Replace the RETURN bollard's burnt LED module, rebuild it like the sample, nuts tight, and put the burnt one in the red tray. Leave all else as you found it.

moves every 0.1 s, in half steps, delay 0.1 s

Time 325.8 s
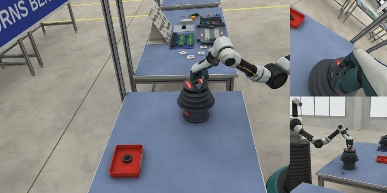C534 R547673522500600499410501544011t515529624i515565625m507545563r490543556l478542551e635671522

R504498499502612500500
R504498499502608500500
R505498497502600500500
R506498499502588499500
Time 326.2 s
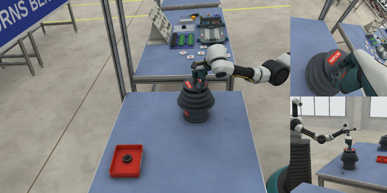C534 R547673522500600499463500593011t515529624i515565625m507545563r490543556l478542551e630660512

R506498499500554498500
R506498499500522500500
hold
hold
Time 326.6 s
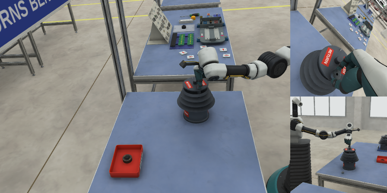C534 R547673522500600500495500600011t516529624i515565625m507545563r490543556l478542551e625648509

R504496499500500500500
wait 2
Rt499514496
hold
R504496499500496500500t499508498i501492498
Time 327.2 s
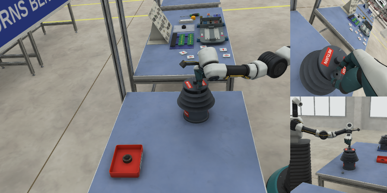C534 R547673522500600500495500600011t516529624i515565625m507545563r490543556l478542551e625648509

R504498499500490500500t500501500i500499500
R504498499500472500500t500498500i500502500
R504498499500442500500t500496500i500504500
R502498499500416500500t499493500i500507500m500500502r500499502l500499501
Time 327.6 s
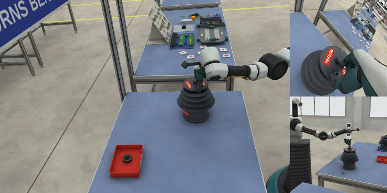C534 R548673522500600500484500599013t516527624i515567626m507545563r490543556l478542551e626650509

R502496500500398500500i500507500m500499506r500500504l500499503
R502496500500386500500i500504500m500498507r500499504l501498506
R502496500500380500500m500499507r500498506
R502496499500376502500m500500506r500498505l500499502
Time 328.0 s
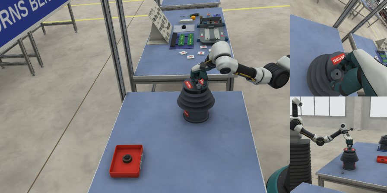C534 R547673522501600500424501565022t516521624i515573626m507543569r490542560l478540555e633665514

R502494499500376502500r500499505l500500502
R502494499500376500500r500500502
R502494499500374500500r500500502
R502496499498376500500l501500502
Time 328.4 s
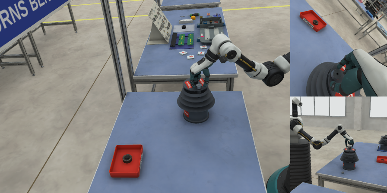C534 R547673522500600501403500477023t515521624i515573626m507543574r490540565l478539558e634672535

R502496499498376500500
R502494500499378498500
R502492500498388500500l500500501
R502492499496400499500
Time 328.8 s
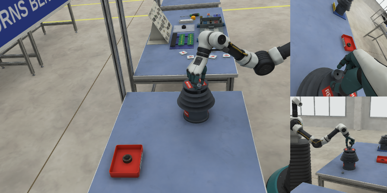C534 R547673523500600501450501413023t515521624i515573626m507543574r490540566l479539559e627661545

R502494499498414500500
R504494499498444500500
R504496499500476500500
hold
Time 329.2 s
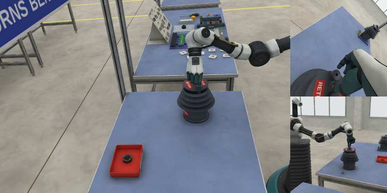C534 R547673522500600500488500401023t515521624i515573626m507543574r490540566l479539560e622649542

hold
hold
Rt499505500i500494500
hold
Rt500505500i500494500
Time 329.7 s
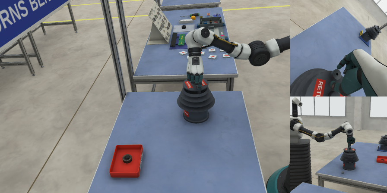C534 R547673523500600500488500401019t515523624i515571626m507543574r490540566l479539560e621649542

Rt500504500i500494500
Rt500504500i500494500
Rt500504500i500498500
R504496499i501494498
Rt501508498i502489497m500500498r500500498l500500498
